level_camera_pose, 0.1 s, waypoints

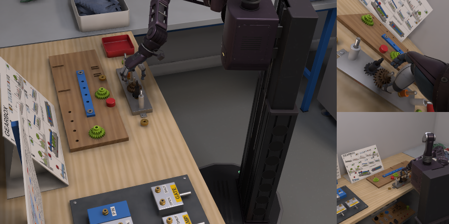R -107 1052 1435, 0 100 0, -95 0 -31, 55, tips 12 5 104, 20 73 105, 6 73 105, -8 33 55, -18 33 50. Base. Camera 1131, 2 65 76, 100 -3 0
R473763609500600500405500469055t500500500i500500500m500500500r500500500l500500500 B500500500

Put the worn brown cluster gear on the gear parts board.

R473766609500600501405500470049t500505500i499494500m500495500l499500499
